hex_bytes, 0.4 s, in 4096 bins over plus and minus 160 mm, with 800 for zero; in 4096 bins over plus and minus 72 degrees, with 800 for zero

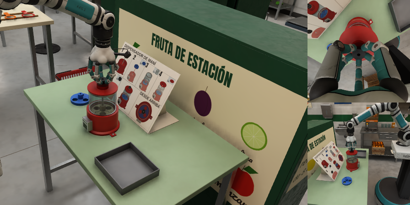R -157 604 1101, 0 100 0, -80 0 -61, 29, tips 0 -23 146, 22 -7 146, 14 18 146, -13 18 146, -22 -7 145. Camera 843, 5 54 84, 100 -9 0

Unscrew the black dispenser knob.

80380180B7F68007DAE648006D18C39947B59349029549446E594394767379F927
